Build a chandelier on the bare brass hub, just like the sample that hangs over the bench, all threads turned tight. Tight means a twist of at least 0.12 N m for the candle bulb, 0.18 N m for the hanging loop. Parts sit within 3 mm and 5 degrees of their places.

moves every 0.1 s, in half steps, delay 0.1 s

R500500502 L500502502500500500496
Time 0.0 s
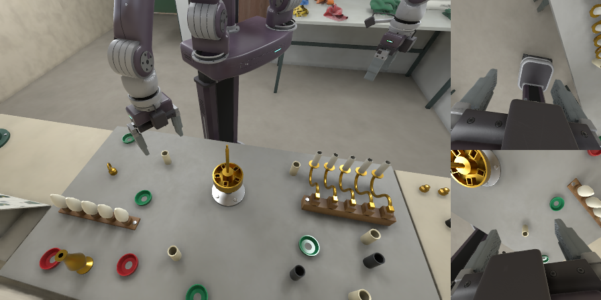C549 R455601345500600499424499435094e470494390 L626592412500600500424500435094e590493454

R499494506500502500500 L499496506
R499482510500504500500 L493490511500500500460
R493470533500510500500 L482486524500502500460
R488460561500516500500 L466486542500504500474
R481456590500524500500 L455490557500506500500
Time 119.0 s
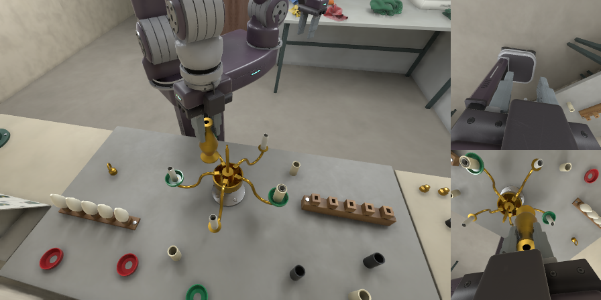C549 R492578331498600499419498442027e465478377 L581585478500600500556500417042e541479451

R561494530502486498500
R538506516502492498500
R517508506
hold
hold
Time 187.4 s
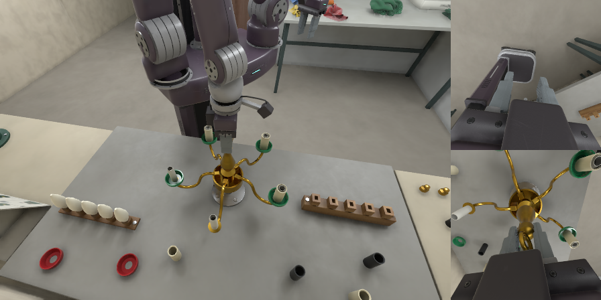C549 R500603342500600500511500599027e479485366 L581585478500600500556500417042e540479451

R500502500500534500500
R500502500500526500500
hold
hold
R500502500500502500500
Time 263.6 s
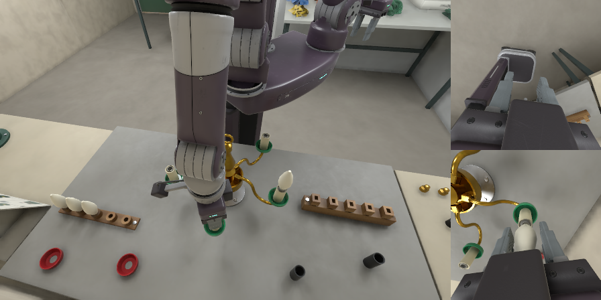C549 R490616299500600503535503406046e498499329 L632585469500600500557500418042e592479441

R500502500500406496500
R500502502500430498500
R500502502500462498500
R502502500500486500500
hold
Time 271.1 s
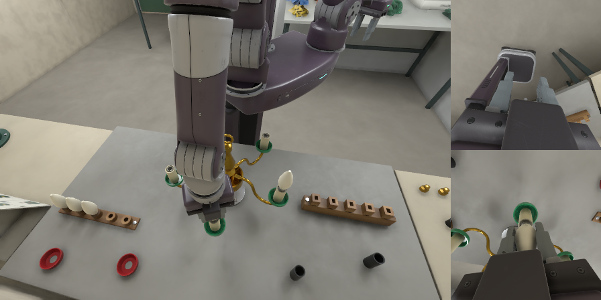C549 R490617299500600503402501478033e497499329 L632585469500600500557500418042e592479441

R500502500500558502500
R500502500500582504500
R500502500500594504500
R500502500500600504500
R500502500500600504500
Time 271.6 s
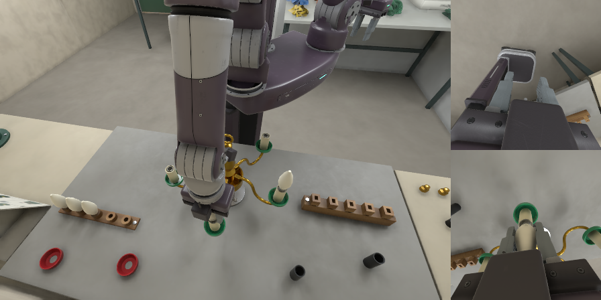C549 R490617299500600503409499541033e498499328 L632585469500600500557500418042e592479441

R502502500500600504500
R502502500500600504500
R500500500500600504500
R500500500498590502500
R500500500498572502500
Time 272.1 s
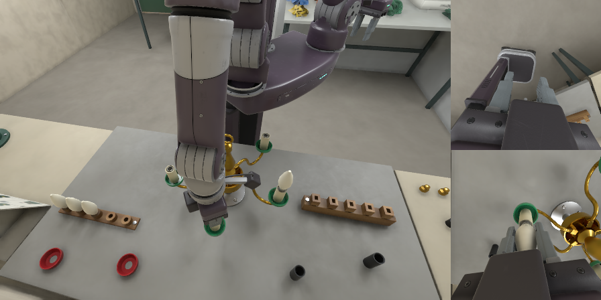C549 R490617299500600503467497594033e498499328 L632585469500600500557500418042e592479441

R500502500500556502500
R500502500500544502500
R502502500500538500500
R502500500500536500500
R502500500500536502500
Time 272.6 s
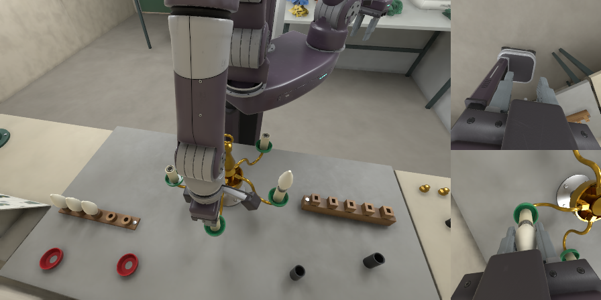C549 R490617299500600503520497598033e497499329 L632585469500600500557500418042e592479441

R500500500500534502500
R500502500500530500500
R502502500500492500500
hold
hold
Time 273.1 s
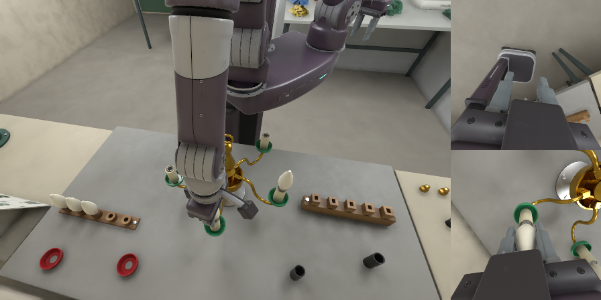C549 R490617299500600503533497594033e498499329 L632585469500600500557500418042e592479441

hold
hold
R498502500500512502500
R498502500500526502500
R500502500500530500500
R502502500500526500500
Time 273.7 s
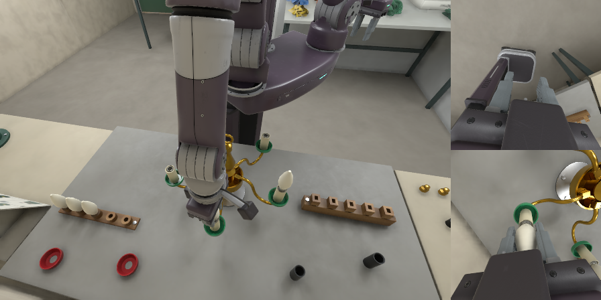C549 R490617299499600503540497592033e498499329 L632585469500600500557500418042e592479441

R502502500500516500500
hold
hold
R502500500500502500513
hold
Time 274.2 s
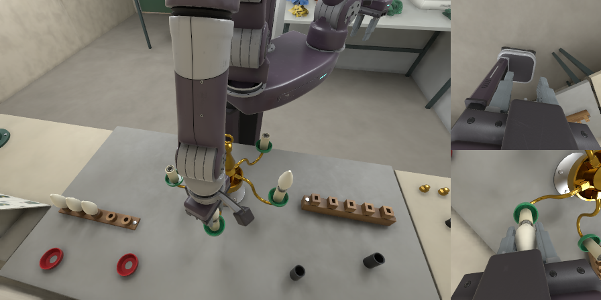C549 R490617299500600503550498587033e498499329 L632585469500600500557500418042e592479441

hold
R500502502
R500500502
R500490502
R500478500
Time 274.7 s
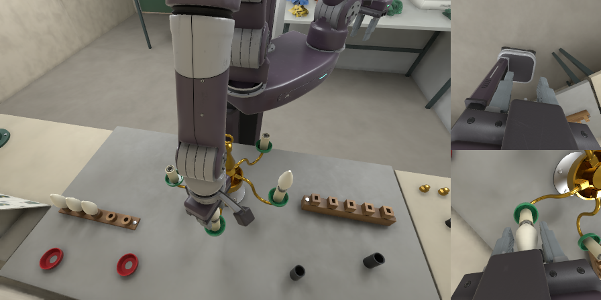C549 R490616299500600503551497586046e498499329 L632585469500600500557500418042e592479441

R500458500
R500442500
R502434498500498500500
R502438496500490500503
R503454486500462498500
